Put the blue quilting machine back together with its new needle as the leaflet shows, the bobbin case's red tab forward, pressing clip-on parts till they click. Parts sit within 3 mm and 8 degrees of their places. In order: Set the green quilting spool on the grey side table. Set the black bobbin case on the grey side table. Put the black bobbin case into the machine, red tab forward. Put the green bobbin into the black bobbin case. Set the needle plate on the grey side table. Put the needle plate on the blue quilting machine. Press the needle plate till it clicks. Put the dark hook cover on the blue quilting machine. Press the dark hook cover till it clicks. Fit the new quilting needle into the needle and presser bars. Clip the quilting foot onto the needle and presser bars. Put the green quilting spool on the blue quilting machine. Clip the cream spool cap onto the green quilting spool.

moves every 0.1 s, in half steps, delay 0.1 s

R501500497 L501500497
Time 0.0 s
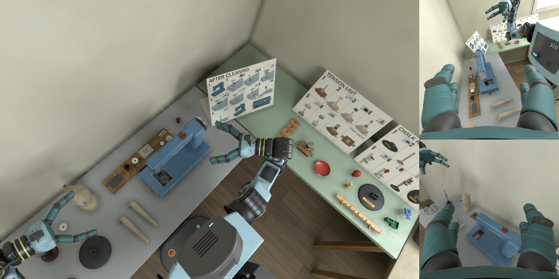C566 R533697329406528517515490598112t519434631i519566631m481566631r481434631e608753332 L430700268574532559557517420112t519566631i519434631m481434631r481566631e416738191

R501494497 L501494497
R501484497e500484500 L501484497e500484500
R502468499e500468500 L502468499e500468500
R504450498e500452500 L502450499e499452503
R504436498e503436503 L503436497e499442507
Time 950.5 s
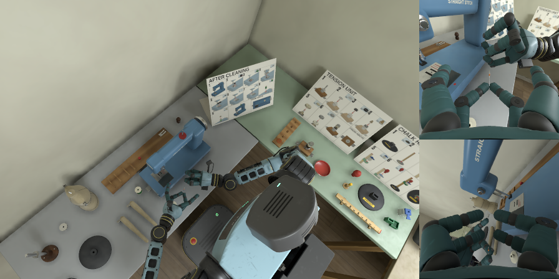C566 R506784320401504512508590543013t519485609i519514609m481514609r481486609e627751336 L505788302540533586592481465112t519576626i519428628m481493630r481508630e479739185

Lt500506496i500496498r500498500
Lt500506496i500496498m500502499
hold
hold
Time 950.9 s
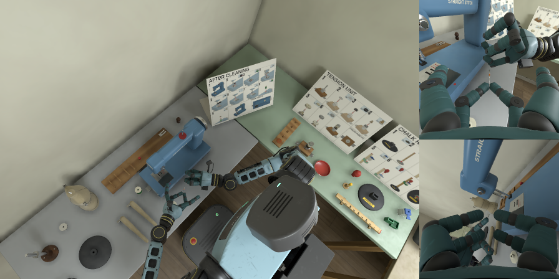C566 R506784320401504512508590543013t519485609i519514609m481514609r481486609e627751336 L505788302540533586592481465112t519583622i519424626m481494630r481508631e479739185

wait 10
R501504491502498506500
R499508481503494512500
R498510473505492517500
R498512468505490517500
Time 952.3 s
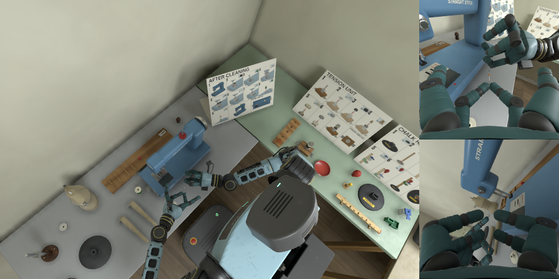C566 R506784320401501511506590544013t519485609i519514609m481514609r481486609e626751336 L505788302540533586592481465112t519584621i519423626m481493630r481508631e479739185

R499510470503492514500
R497510471
R497508476
R495510478
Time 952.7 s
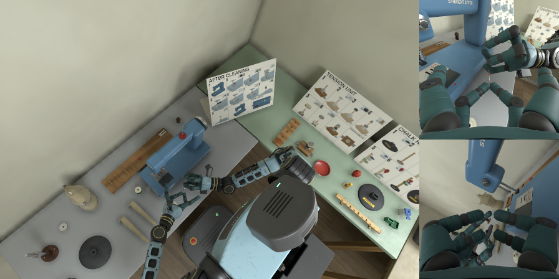C566 R505786314400493506496589545013t519485609i519514609m481514609r481486609e621753335 L505788302540533586592481465112t519584621i519423626m481493630r481508631e479739185

R495510478
R496510480
R498506486
hold
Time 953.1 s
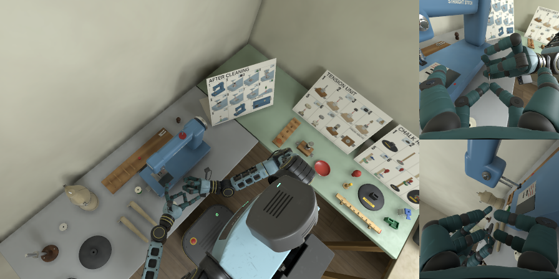C566 R504788311400492506496589545013t519485609i519514609m481514609r481486609e620754334 L505788302540533586592481465112t519584621i519423626m481493630r481508631e479739185

hold
hold
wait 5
R500500496
R499502492
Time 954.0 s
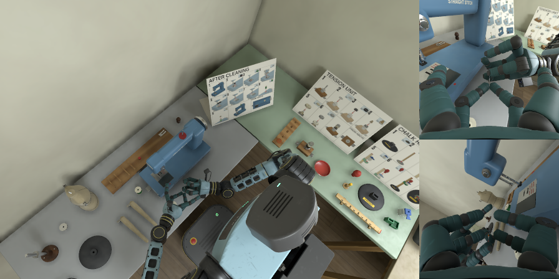C566 R504788310400493506496589545013t519485609i519514609m481514609r481486609e620755333 L505788302540533586592481465112t519584621i519423626m481493630r481508631e479739185

R497502488
R497504488
hold
hold
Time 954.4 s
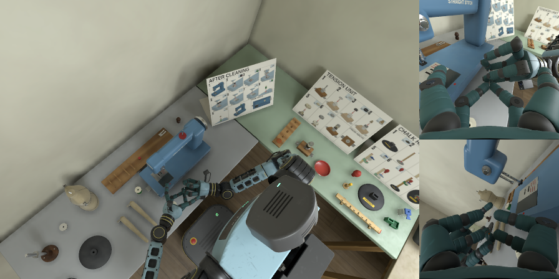C566 R503788309400493506496589545013t519485609i519514609m481514609r481486609e619755332 L505788302540533586592481465112t519584621i519423626m481493630r481508631e479739185

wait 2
Rt500502498i500497498m500497498r500503498
Rt500507495i500490493m500490493r500510493
Rt500503498i500495497m500496497r500504497
Rt500507496i500490493m500490493r500510493
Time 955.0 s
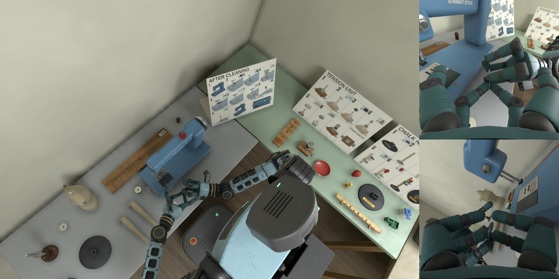C566 R503789309400493506496589545004t519489607i519509606m481510606r481490606e619756332 L505788302540533586592481465112t519584621i519423626m481494630r481508631e479739185

Rt500500502i500500502m500500502r500500502
Rt500504499i500494498m500494498r500506498
Rt500497503i500506505m500506505r500495505
Ri500505504m500506504r500494504
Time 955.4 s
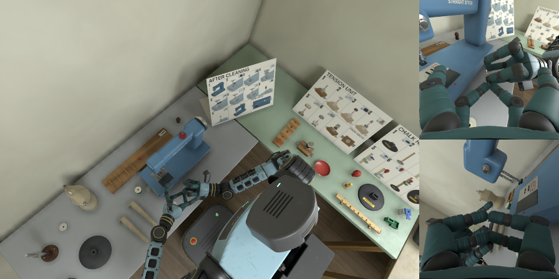C566 R503789309400493506496589545000t519492607i519505605m481505605r481495605e619756332 L505788302540533586592481465112t519584621i519423626m481493630r481508631e479739185

hold
Rt500499501
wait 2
Rm500500501r500501500
hold
Rm500499500
Rr500500501
hold
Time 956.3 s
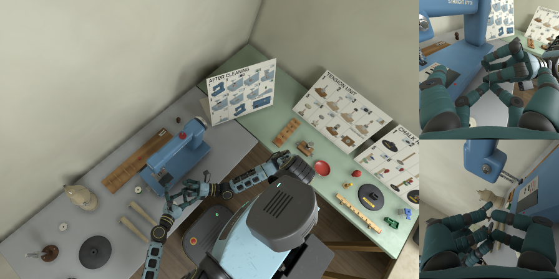C566 R503789309400493506496589545006t519489609i519511609m481511609r481489609e619756332 L505788302540533586592481465112t519584621i519423626m481494630r481508631e479739185

hold
hold
R502496499
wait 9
Rt500505500i500495500m500495500r500505500
hold
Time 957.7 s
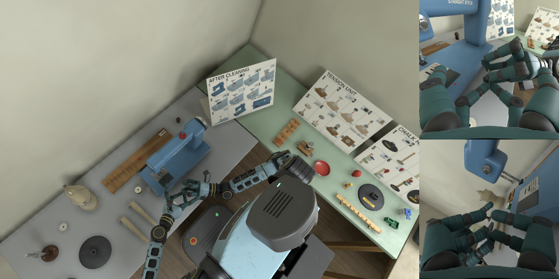C566 R503788309400493506496589545006t519489609i519511609m481511609r481489609e619756332 L505788302540533586592481465112t519584621i519423626m481494630r481508631e479739185

Rt500505500i500495500m500495500r500505499
Rt500500499i500499500m500499500r500501499
Rt500500499i500499498m500499498r500502498
hold
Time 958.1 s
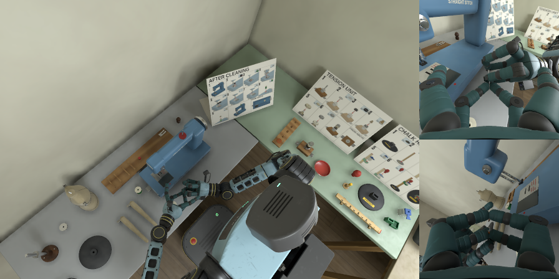C566 R503788309400493506496589545000t519493609i519507609m481507609r481492609e619756332 L505788302540533586592481465112t519584621i519423626m481494630r481508631e479739185

Rt500502499i500497497m500497497r500504497
Rt500503498i500496497m500495497r500505496
Rt500502499i500497498m500497498r500503497
Rt500499500i500499500m500499500r500501499
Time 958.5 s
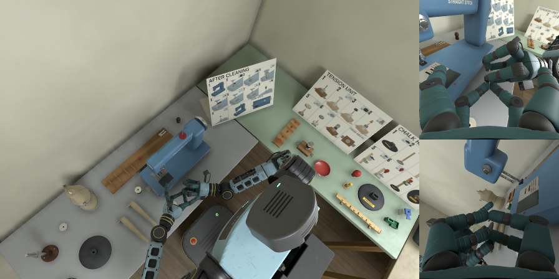C566 R503788309400493506496589545000t519494608i519506608m481507608r481493608e619756332 L505788302540533586592481465112t519584621i519423626m481494630r481508631e479739185

Rt500499500
hold
Ri500500499m500499499
Rt500502499i500498498m500497498r500503498
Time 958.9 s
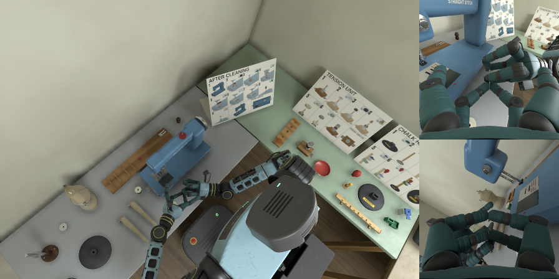C566 R503788309400493506496589545000t519492608i519506608m481507609r481493608e619756332 L505788302540533586592481465112t519584621i519423626m481494630r481508631e479739185

Rt500503498i500496497m500496497r500505497
hold
Rt500501500i500499500m500499499r500501499
hold
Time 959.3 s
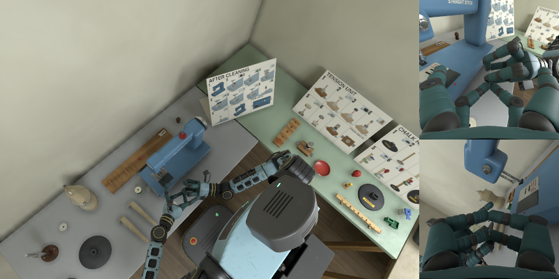C566 R503788309400493506496589545000t519493608i519506607m481507608r481494608e619756332 L505788302540533586592481465112t519584621i519423626m481494630r481508631e479739185

Lt500505496i500496498m500498500r500502500
hold
Rr500502499 Li500496498
Ri500499499 Li500496498m500498500r500502500
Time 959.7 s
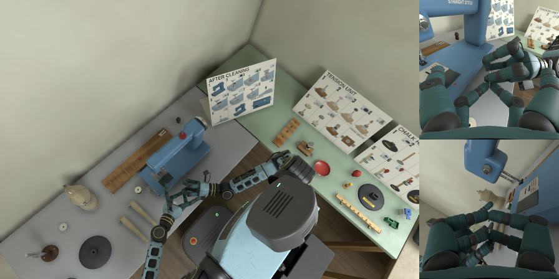C566 R503788309400493506496589545000t519493608i519506608m481507608r481493608e619756332 L505788302540533586592481465112t519589618i519419624m481492630r481509631e479739185

Lt500501499i500496497m500498500
Li500498498
Ri500499499 Li500499499m500498501
Li500499499
Li500498498
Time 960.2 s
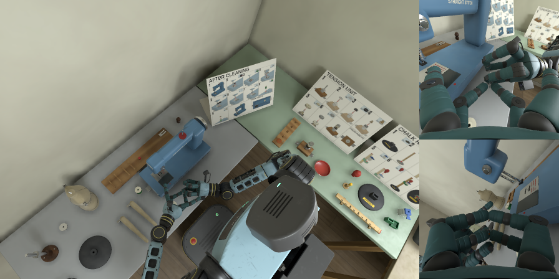C566 R503788309400493506496589545000t519493608i519506608m481507608r481493608e619756332 L505788302540533586592481465112t519589617i519416622m481490630r481511631e479739185

Lt500500501i500497498
Li500497498
Lt500501500i500497498
Lt500502498i500499499
Li500499499
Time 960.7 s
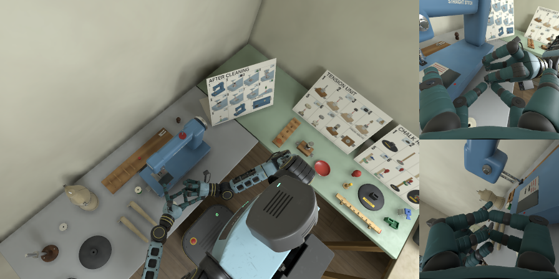C566 R503788309400493506496589545000t519493608i519506608m481507608r481493608e619756332 L505788302540533586592481465112t519590617i519412619m481489631r481511631e479739185

Li500499499
hold
Li500499499
Li500499499
Li500499499
Li500499499
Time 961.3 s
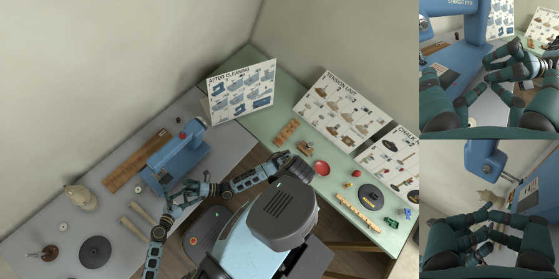C566 R503788309400493506496589545000t519493608i519506608m481507608r481493608e619756332 L505788302540533586592481465112t519592615i519411618m481489631r481511631e479739185

Li500498499
Li500498498
L502498499
Li500499499
Li500499499
L502498499i500499499
hold
Li500499499
Li500499499
hold
Li500499499
Li500499499
hold
Li500499499
Li500499499m500503499r500497500
hold
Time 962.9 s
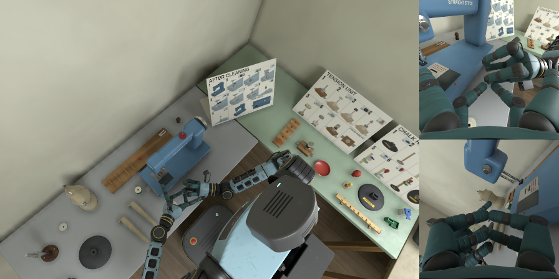C566 R503788309400493506496589545000t519493608i519506608m481507608r481493608e619756332 L505788302540533586592481465112t519592615i519406614m481489631r481511631e478738185

Li500499499m500503499
Li500499499m500503499r500497499
hold
Li500499499
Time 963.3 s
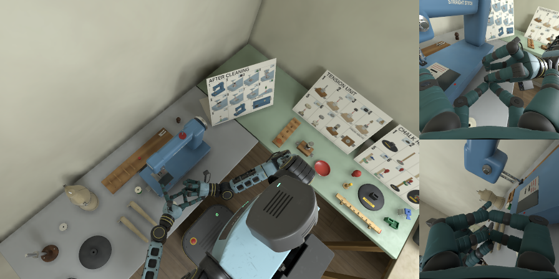C566 R503788309400493506496589545000t519493608i519506608m481507608r481493608e619756332 L505788302540533586592481465112t519592615i519406613m481492630r481508631e478738185

Lm500502500r500497499
Li500499499r500496499
hold
Li500499499m500503499
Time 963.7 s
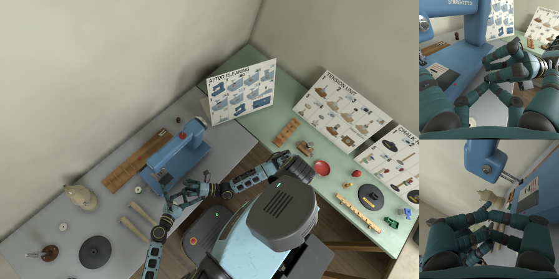C566 R503788309400493506496589545000t519493608i519506608m481507608r481493608e619756332 L505788302540533586592481465112t519592615i519405612m481492631r481507631e478738185

Lr500498499
hold
Lr500499499
hold
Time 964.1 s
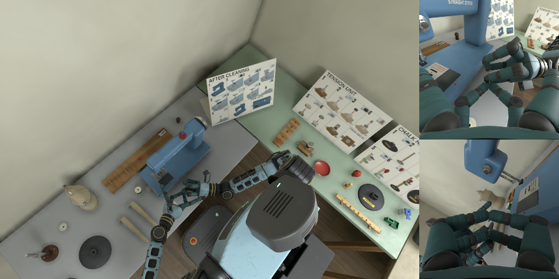C566 R503788309400493506496589545000t519493608i519506608m481507608r481493608e619756332 L505788302540533586592481465112t519592615i519404612m481493631r481507631e478738185

hold
hold
hold
hold
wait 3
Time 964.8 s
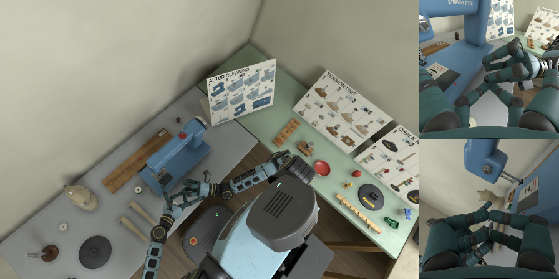C566 R503788309400493506496589545000t519493608i519506608m481507608r481493608e619756332 L505788302540533586592481465112t519592615i519404612m481493631r481507630e478738185

hold
Lm500498500r500502500
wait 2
Lm500498500r500502500
Lm500498500
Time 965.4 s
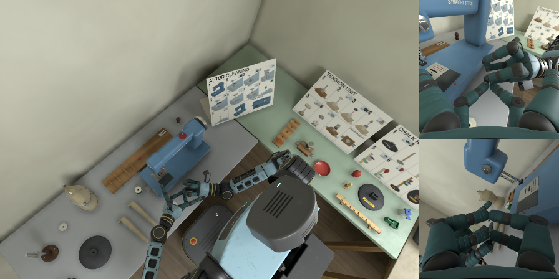C566 R503788309400493506496589545000t519493608i519506608m481507608r481493608e619756332 L505788302540533586592481465112t519592615i519404612m481491631r481509630e478738185

hold
hold
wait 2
L503496497
hold
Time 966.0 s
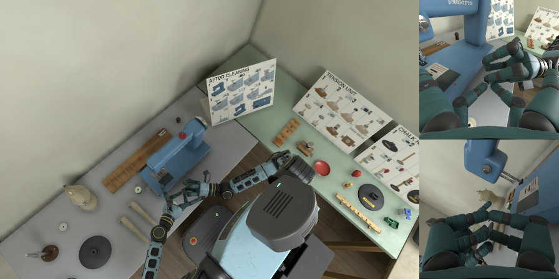C566 R503788309400493506496589545000t519493608i519506608m481507608r481493608e619756332 L505788302540533586592481465112t519592615i519404612m481490631r481511631e478738185

L503496497
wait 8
Lm500502500r500498500
hold
Lm500502500
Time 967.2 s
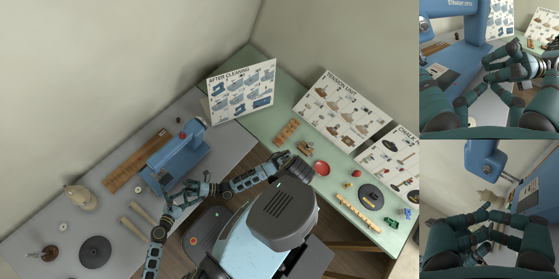C566 R503788309400493506496589545000t519493608i519506608m481507608r481493608e619756332 L505787301540533586592481465112t519592615i519404612m481491631r481509631e478738185

Lm500502500r500498500
Lm500503500r500498500
Lr500498500
Lm500502499r500498499
